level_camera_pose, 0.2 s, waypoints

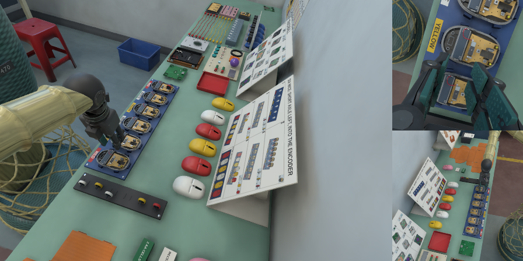R -197 556 418, 5 98 20, 97 0 -25, 34. Camera 632, 10 75 65, 99 -13 0
R451639354505598520597500475034

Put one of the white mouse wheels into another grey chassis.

R445639341504598519597500475034
